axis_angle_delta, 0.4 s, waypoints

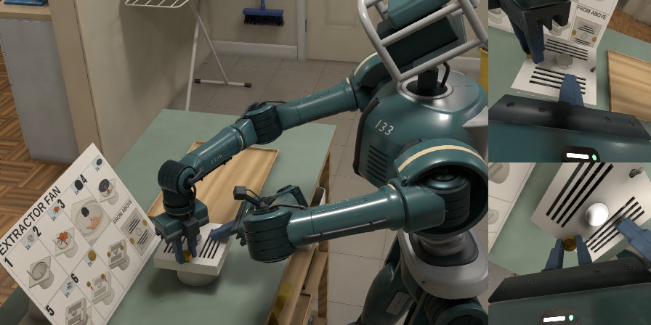R 536 19 105, 0 -1 -100, -80 -60 1, 23. L 468 -45 106, 81 -22 -54, -25 -97 2, 0. Base. Camera 388 1225 1091, 0 -85 -53, -100 3 -5

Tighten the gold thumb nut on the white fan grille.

right position: 0.0 0.1 0.0; rotation: 0.00 -0.01 -1.00 29.1; gripper: 0.0
left position: -0.2 0.2 -1.2; rotation: 0.35 0.94 0.00 2.0
base: 0.0 0.0 0.0
